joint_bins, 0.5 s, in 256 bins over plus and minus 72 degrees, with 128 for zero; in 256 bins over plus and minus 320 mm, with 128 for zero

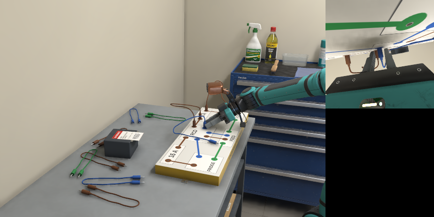R joints 58 -14 129 68 50 -97, 473 -361 61, 85 -2 -53, 2 100 0, 26. Base. Camera 721 1123 703, -3 -93 -35, -100 4 -1

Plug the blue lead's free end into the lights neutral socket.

131 125 126 121 131 136 61 128 128 128
